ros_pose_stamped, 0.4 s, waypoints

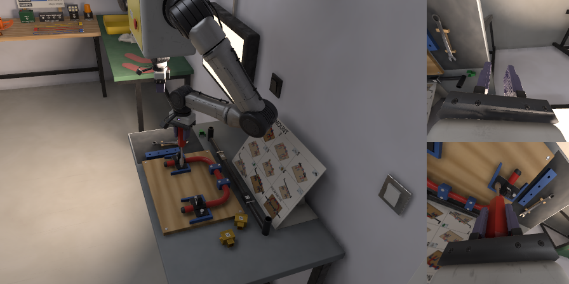R 53 -96 207, 0 0 -100, -67 74 0, 29. L 62 321 207, 0 -1 -100, 26 96 -1, 28. Base. Camera -266 -1189 993, 31 75 -58, 94 -35 6
right_pose: {position: {x: 0.0533, y: -0.0960, z: 0.2067}, orientation: {x: 0.362, y: -0.932, z: -0.001, w: 0.001}}
right_gripper: {position: 0.0290}
left_pose: {position: {x: 0.0619, y: 0.3209, z: 0.2069}, orientation: {x: -0.132, y: -0.991, z: 0.003, w: 0.001}}
left_gripper: {position: 0.0277}
base: {forward: 0.0000, left: 0.0000, turn_left: 0.000}

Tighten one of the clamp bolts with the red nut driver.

right_pose: {position: {x: 0.0532, y: -0.0955, z: 0.1973}, orientation: {x: 0.362, y: -0.932, z: -0.001, w: 0.001}}
right_gripper: {position: 0.0000}
left_pose: {position: {x: 0.0620, y: 0.3210, z: 0.2068}, orientation: {x: -0.133, y: -0.991, z: 0.003, w: 0.000}}
base: {forward: 0.0000, left: -0.0001, turn_left: 0.000}
